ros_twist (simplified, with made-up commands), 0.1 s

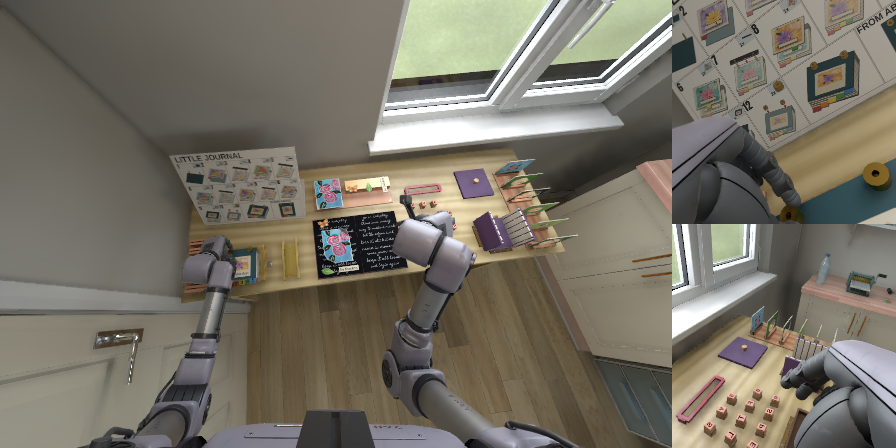R 455 -232 1152, 42 8 -90, 18 -98 0, 96, tips 15 -12 123, 26 105 124, 5 106 125, -16 106 122, -40 102 103. L 430 409 888, 0 0 -100, -96 -30 0, 3, tips 14 -34 124, 21 -58 126, 5 -45 63, -12 -43 56, -28 -40 51. Base. Camera 216 0 1722, 37 0 -93, 1 -100 0

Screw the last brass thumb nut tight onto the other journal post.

right_twist: {linear: {x: 0.000, y: 0.000, z: 0.000}, angular: {x: 0.00, y: 0.00, z: 0.00}}
right_gripper: {position: 0.096}
right_thumb: {thumb_x: 0.000, thumb_y: 0.000, thumb_z: 0.000}
right_index: {index_x: 0.000, index_y: 0.000, index_z: 0.000}
right_middle: {middle_x: 0.000, middle_y: 0.000, middle_z: 0.000}
right_ring: {ring_x: 0.000, ring_y: 0.000, ring_z: 0.000}
right_little: {little_x: 0.000, little_y: 0.000, little_z: 0.000}
left_twist: {linear: {x: 0.007, y: -0.001, z: -0.001}, angular: {x: 0.01, y: 0.01, z: -1.55}}
left_gripper: {position: 0.000}
left_thumb: {thumb_x: 0.000, thumb_y: 0.000, thumb_z: 0.000}
left_index: {index_x: 0.000, index_y: 0.000, index_z: 0.000}
left_middle: {middle_x: 0.000, middle_y: 0.000, middle_z: 0.000}
left_ring: {ring_x: 0.000, ring_y: 0.000, ring_z: 0.000}
left_little: {little_x: 0.000, little_y: 0.000, little_z: 0.000}
cmd_vel: {linear: {x: 0.000, y: 0.000}, angular: {z: 0.00}}
